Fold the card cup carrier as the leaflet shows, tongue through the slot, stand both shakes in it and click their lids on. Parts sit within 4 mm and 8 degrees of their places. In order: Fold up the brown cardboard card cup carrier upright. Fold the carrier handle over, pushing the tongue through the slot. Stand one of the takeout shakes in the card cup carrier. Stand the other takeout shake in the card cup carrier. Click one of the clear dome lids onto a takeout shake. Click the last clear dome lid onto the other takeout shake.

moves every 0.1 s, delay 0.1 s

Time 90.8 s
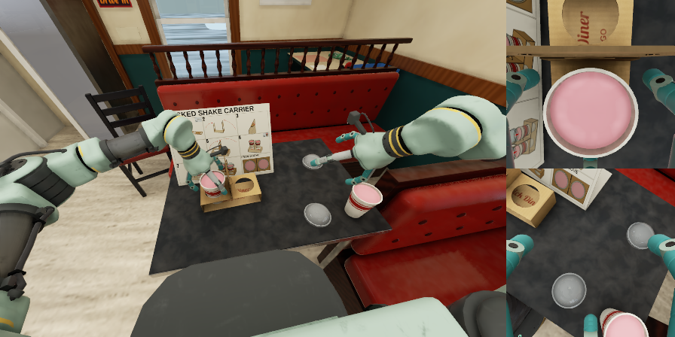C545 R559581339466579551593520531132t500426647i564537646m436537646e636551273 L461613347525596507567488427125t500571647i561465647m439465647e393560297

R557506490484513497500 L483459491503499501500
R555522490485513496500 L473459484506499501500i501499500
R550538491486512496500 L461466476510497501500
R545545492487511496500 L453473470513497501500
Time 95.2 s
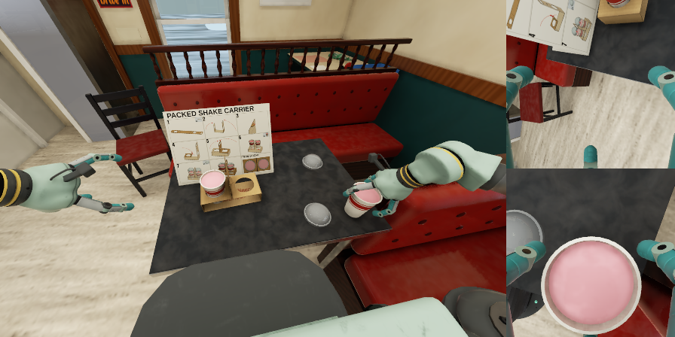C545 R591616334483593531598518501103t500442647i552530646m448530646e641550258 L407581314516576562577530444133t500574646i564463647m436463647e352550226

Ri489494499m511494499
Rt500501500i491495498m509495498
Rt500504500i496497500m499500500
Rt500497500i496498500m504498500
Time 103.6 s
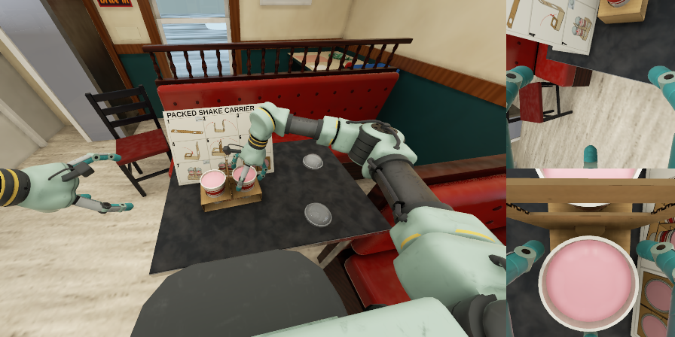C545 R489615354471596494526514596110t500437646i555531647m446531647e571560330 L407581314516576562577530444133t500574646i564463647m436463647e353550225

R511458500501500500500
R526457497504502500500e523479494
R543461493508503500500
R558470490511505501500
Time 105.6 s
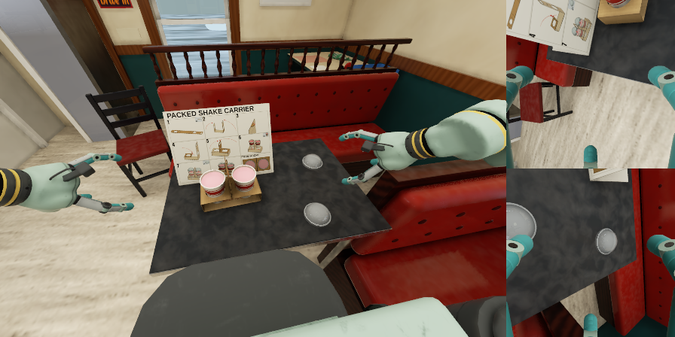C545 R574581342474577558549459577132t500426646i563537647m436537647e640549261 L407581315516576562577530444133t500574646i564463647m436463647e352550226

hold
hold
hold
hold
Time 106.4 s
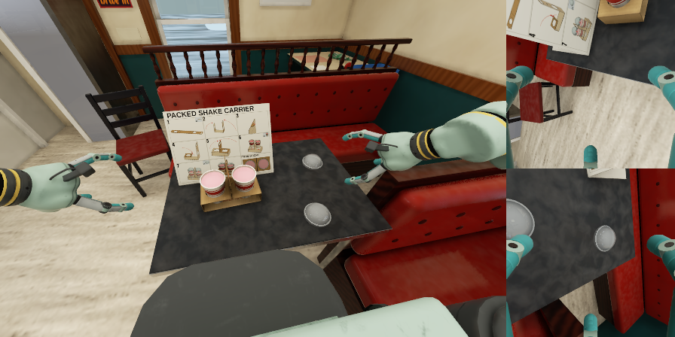C545 R575581341474577559550459576132t500426646i563537647m436537647e640549259 L407581314516576562577530444133t500574646i564463647m436463647e353550226

hold
B500499500
B503492500
B509479501
B515464501
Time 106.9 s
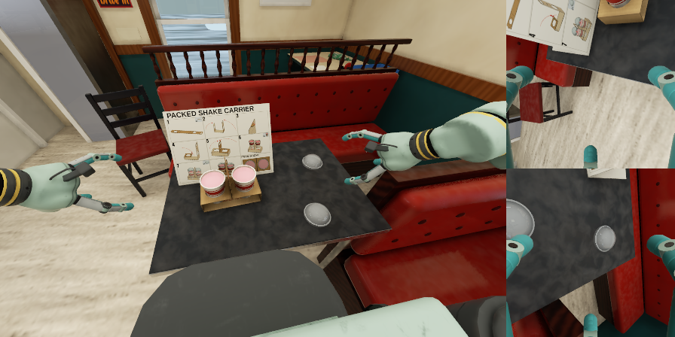C545 R575581342474577559550459576132t500426646i563537647m436537647e641549260 L407581315516576563577530444133t500574646i564463647m436463647e354550226

B519453502
B521447502
B521447502
B518453501
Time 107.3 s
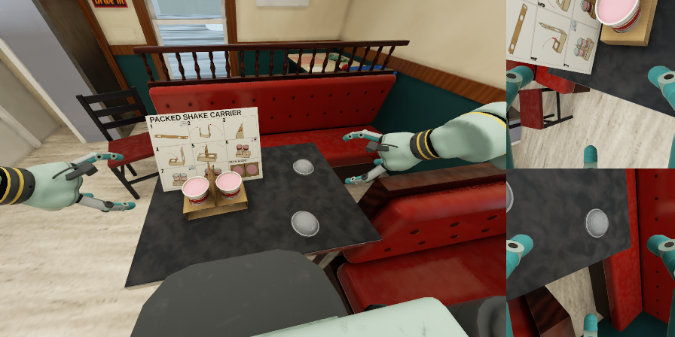C545 R576581342474577558550459576132t500426646i563537647m436537647e644549261 L408581315516576562577530444133t500574646i564463647m436463647e356550229

B514464501
B509478501
hold
R495496497
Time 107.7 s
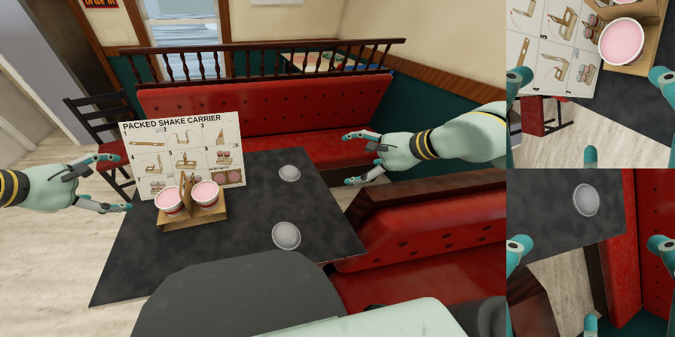C545 R574582341474577558550459576132t500426646i563537647m436537647e638549258 L406581314516577562577530444133t500574646i564463647m436463647e350550223

hold
hold
hold
hold
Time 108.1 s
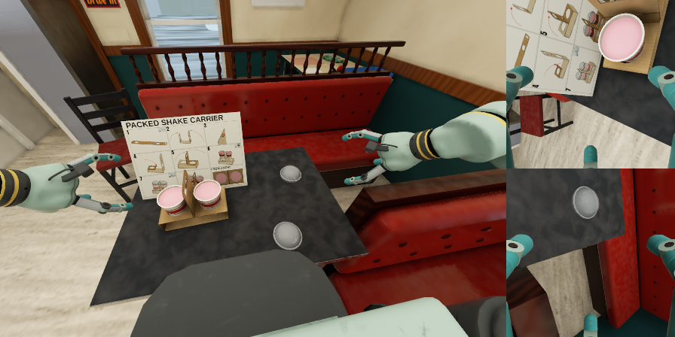C545 R575581341474577559550458576132t500426646i563537647m436537647e642549260 L407581315516576563577530444133t500574646i564463647m436463647e354550226

hold
hold
hold
hold
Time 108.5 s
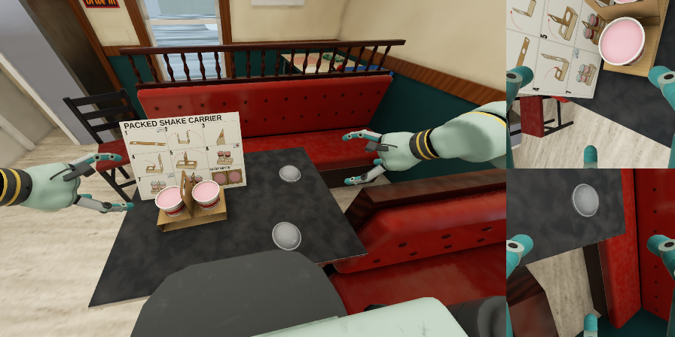C545 R575581341474577558550459576132t500426646i563537647m436537647e640549259 L407581314516577562577530444133t500574646i564463647m436463647e352550225

hold
hold
R495505505497502500500 L491499495500499501500
R489511512494505499500 L481499490500497503500
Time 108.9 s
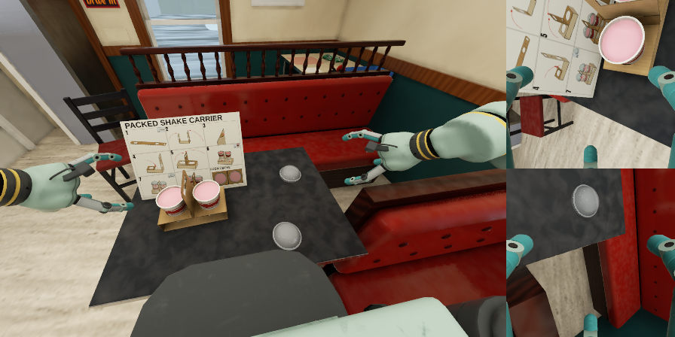C545 R575581341474577558550459576132t500426646i563537647m436537647e641549259 L407581315516576562577530444133t500574646i564463647m436463647e353550226

R480520521490509499500 L465499483500494505500
R473527529486512498500 L453499478500492507500
R469532534484514498500 L445500475500491507500
R467533536483515498500 L443500473501491508500
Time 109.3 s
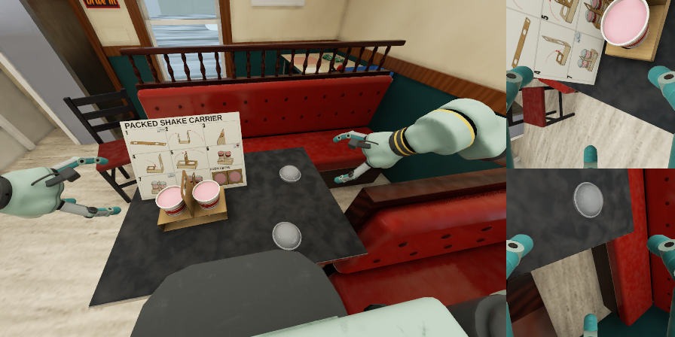C545 R570587347479582553555466576132t500426646i563537647m436537647e637550273 L398581310509577563578533448133t500574646i564463647m436463647e353550217

R468534536483516498500 L443500473501491508500
R468534535483516498500 L445499473500491508500
R468534536483515498500 L452499477500492507500
R468534536483515498500 L462499482500494505500e507499475
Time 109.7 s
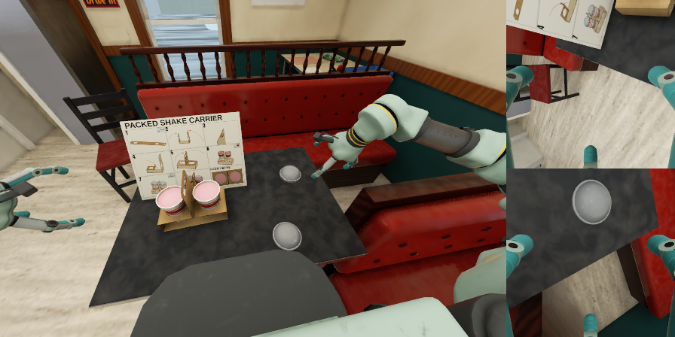C545 R560599359489592538568479570132t500426646i563537647m436537647e624553296 L379582302496577564580541456133t500574646i564463647m436463647e356548200

R468534537483515498500 L477499488500496504500
R468535536483515498500 L489499494500498502500
R468535536483515498500
R469534535484515498500
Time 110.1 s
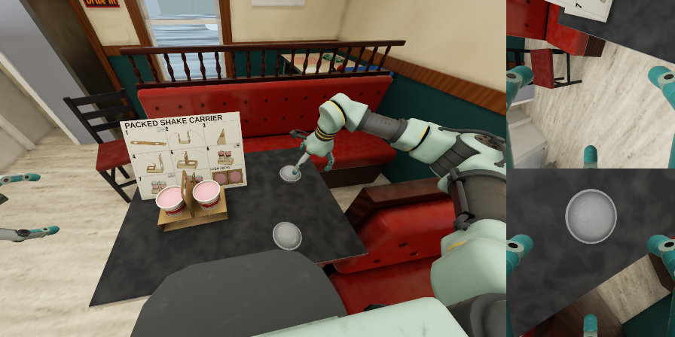C545 R550610371496598520579491561132t500426646i563537647m436537647e606556314 L369582297489577563580544460133t500574646i564463647m436463647e358547193

R474528530486513499500
R480521523489510499500 L501498498
R489513513
R495506506
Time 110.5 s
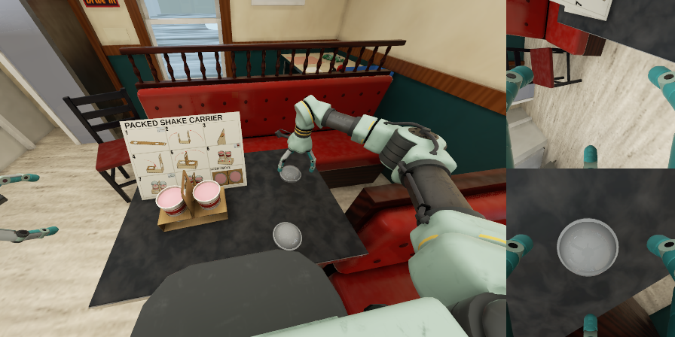C545 R540621380500600502587499549132t500426646i563537647m436537647e587559325 L369582297489577563580544460133t500574646i564463647m436463647e358547192

R499501501500501500500
R501499500
hold
hold
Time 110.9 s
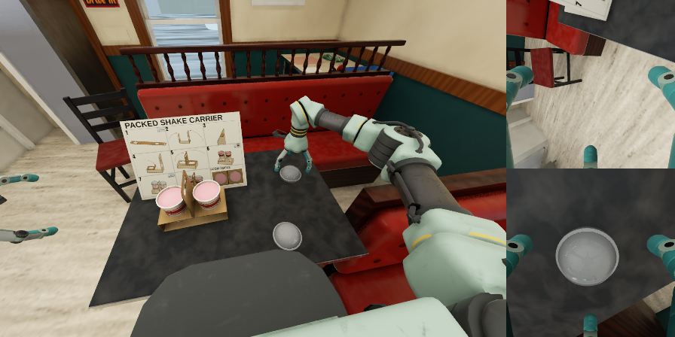C545 R539623382500600500588500547132t500426646i563537647m436537647e583560327 L369581297489577563580545460133t500574646i564463647m436463647e358547192

hold
hold
R502499500 L503499500
hold
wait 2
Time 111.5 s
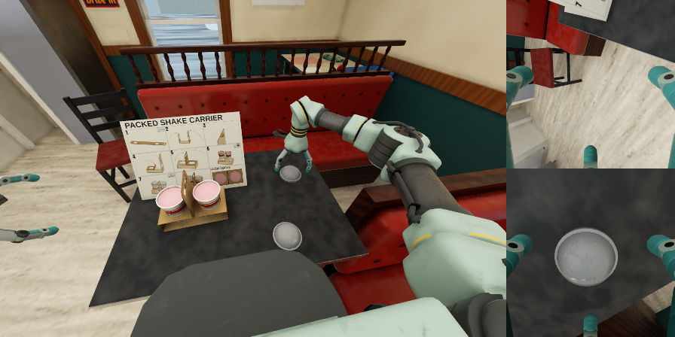C545 R539623382500600500588500547132t500426646i563537647m436537647e583560327 L369582297489577563580544460133t500574646i564463647m436463647e358547192

hold
R502507496t500507500i496498500m504498500
R503515492 L501498499
R504524491i496498500
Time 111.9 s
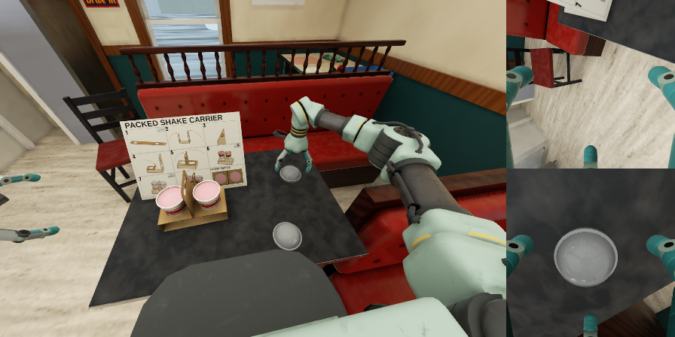C545 R539624382500600500588500547127t500429646i562536647m438536647e583560327 L369582297489577563580544460133t500574646i564463647m436463647e358547192

R504527492i496498500m504498500
R503527495i496498500
R502523497t500501500i497498500m504498500
R501515498t500502500
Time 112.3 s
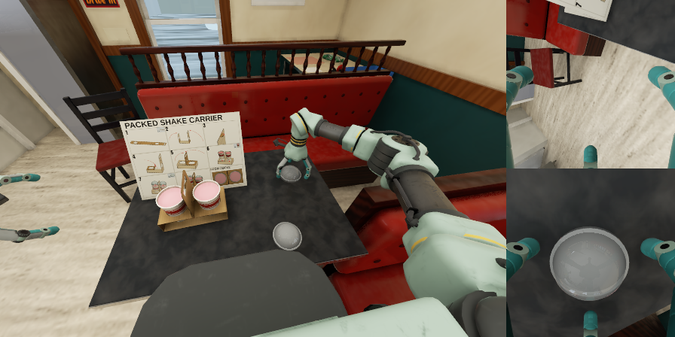C545 R540633380500600500588500547118t500433646i557533647m442533647e584565325 L369582297489577563580544460133t500574646i564463647m436463647e358547192

Rt500504501i493496501m506496501
Rt500517501i477487500m522487500
Rt500504501i494496501m505497501
Rt500497499i505503499m496502499
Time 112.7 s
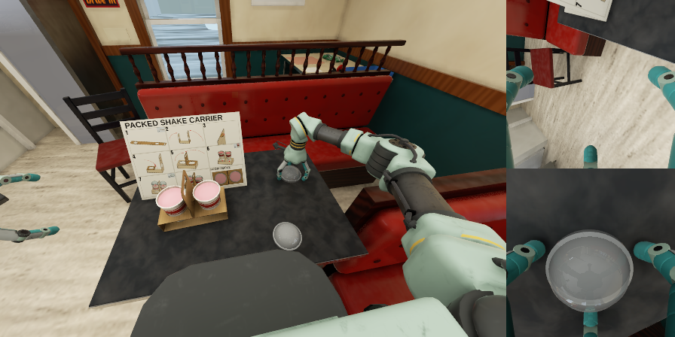C545 R540635380500600500588500547095t500442648i546527647m453527648e584568325 L369582297489577563580544460133t500574646i564463647m436463647e358547193

R501501499t500491499i513507499m488507499
Rt500495499i513507498m488507498
Rt500501500i505503499m495503499
Rt500512500i491495500m509495500
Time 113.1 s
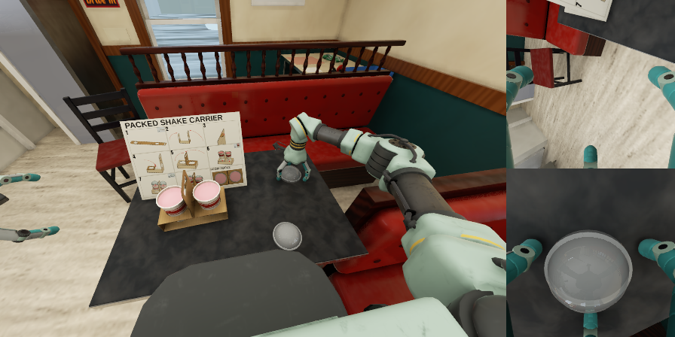C545 R540636380500600500588500547115t500435647i557533646m443533647e584568325 L369582297489577563580544460133t500574646i564463647m436463647e358547193

R501499498t500516500
R501499497t500512500i488494501m511494501
Rt500505500i490494500m511494500
Rt500497500i499500500m504497500
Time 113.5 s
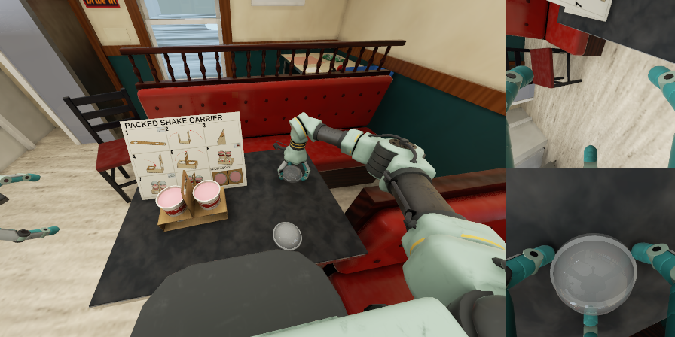C545 R540635380500600500588500547093t500449647i549528647m451529647e584568325 L369582297489577563580544460133t500574646i564463647m436463647e358547193

Rt500492500i496498500
Rt500501500i488493499m511494499
Rt500509500i479488498m520489498
Rt500517498i475485495m525486495
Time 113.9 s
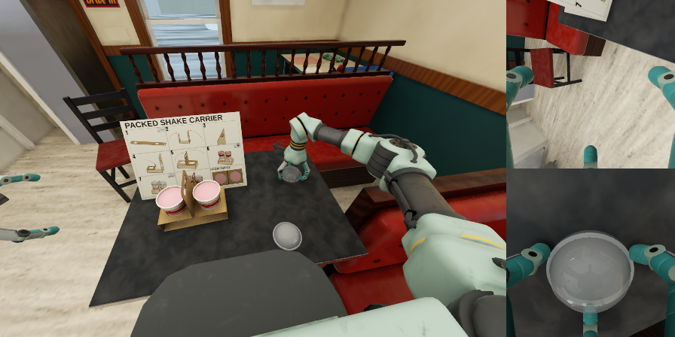C545 R540635380500600500588500547091t500445647i546526646m455525646e584568325 L369582297489577563580544460133t500574646i564463647m436463647e358547193

Rt500519498i475486495m524487495
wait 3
Rt500516498m523487495
hold
hold
Ri477490495m524487495
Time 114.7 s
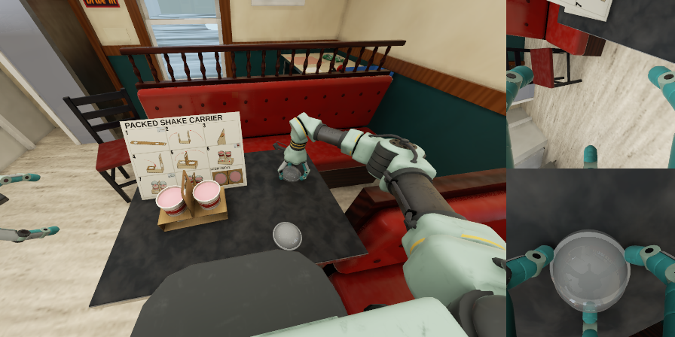C545 R540636380500600500588500547083t500449646i543523646m457524646e584568325 L369582297489577563580544460133t500574646i564463647m436463647e358547193

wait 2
R500495499t500513499i477491496m523488496
R499490498
R491481493500497500500
R481474486500493500500t500511499i479493496m522490496
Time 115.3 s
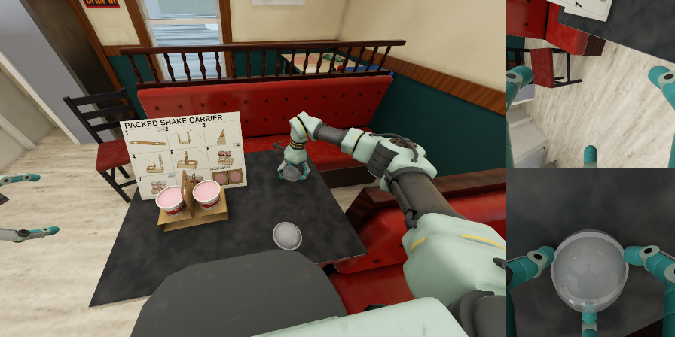C545 R540634379500600500588500547082t500450647i542523646m456523646e584567325 L369582297489577563580544460133t500574646i564463647m436463647e358547192

R467470478500488500500t500510499
R458471472500485501500t500509499i480494497m521491497
R452472468500483501500i481495497m520492497
R450473467500482500500
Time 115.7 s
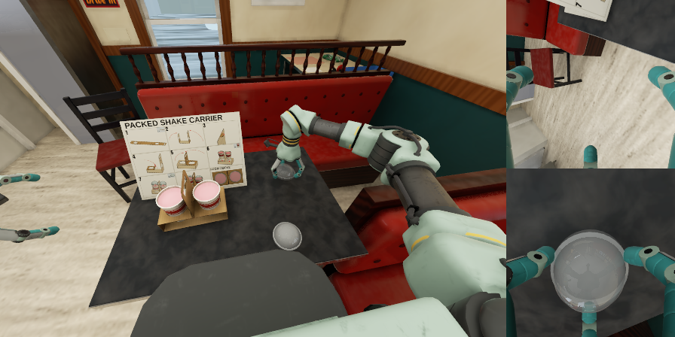C545 R529625372500600500581500558082t500450647i542523646m456524646e583562326 L369582297489577563580545460133t500574646i564463647m436463647e358547192

R450472467500482500500i481494497m522491496
R450472466499482500500
R450472466499483500500t500508499i482493497m520492497e469488509
R450473466499482500500t500507499i483494497m518493497
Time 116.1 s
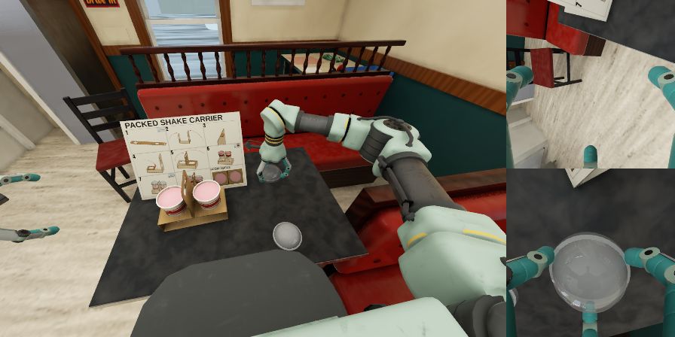C545 R512617362500600500568500573082t500450646i541525646m457524646e577557329 L369582297489577563580544460133t500574646i564463647m436463647e358547192

R450473467500482500500i485494498m517493498
R450474467500482501500t500507500
R449475467500483501500m518492497
R448477468500484501500t500509499i483493497
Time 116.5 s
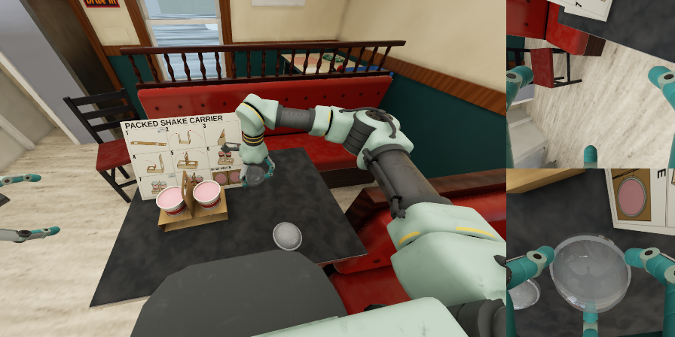C545 R496609351500600500552500586082t500449647i540525646m458524647e565553332 L369582297489577563580545460133t500574646i564463647m436463647e358547192

R445481470500485500500t500512499i481491497m521490496
R443486471500487500500t500514498i479490496m523489495
R441493474500489500500i479489496m523488495e441497497
R442498477500492501500e441502495 Le499502503
